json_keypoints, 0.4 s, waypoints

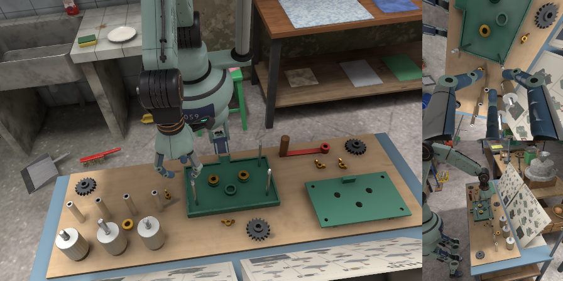R 468 -46 178, 1 1 -100, 98 -18 0, 41, tips 0 -29 147, 24 14 146, -25 15 147. Base. Camera 954 20 795, -68 2 -74, 11 99 -8
{"arm": {"points": [467.7, -46.6, 297.7, 438.3, -40.0, 177.6, 498.5, -51.2, 177.8], "thumb": [0.0, -28.6, 146.6], "index": [24.4, 14.1, 146.4], "middle": [-25.1, 14.7, 146.6]}, "base": [0.0, 0.0, 0.000]}

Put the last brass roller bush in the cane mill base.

{"arm": {"points": [506.1, -171.7, 270.7, 481.9, -153.6, 150.4, 532.6, -190.7, 151.0], "thumb": [0.0, -29.2, 146.5], "index": [25.3, 14.4, 146.4], "middle": [-25.9, 15.1, 146.6]}, "base": [-0.1, -0.1, 0.000]}
